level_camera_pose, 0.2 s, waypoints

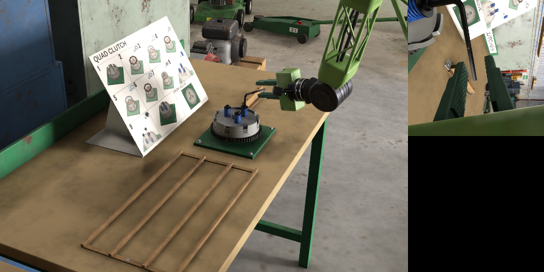R 162 645 1498, -72 26 65, -19 -97 17, 26. Base. Camera 765, 0 47 88, 100 -1 0
R541661625428526565481403517026 B500500500

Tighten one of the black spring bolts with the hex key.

R540662625432541561469409527026
